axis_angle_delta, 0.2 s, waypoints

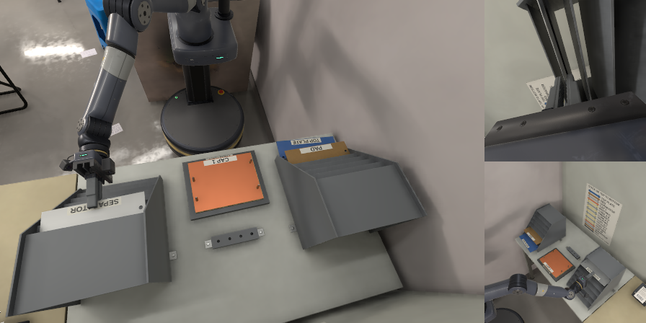R 810 -338 214, 100 3 0, 0 0 -100, 9. Base. Camera 1041 -71 798, -42 17 -89, 22 97 8

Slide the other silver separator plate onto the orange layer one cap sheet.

position: 0.0 0.0 0.0; rotation: 0.46 0.89 0.01 0.1; gripper: 0.0
base: 0.0 0.0 0.0
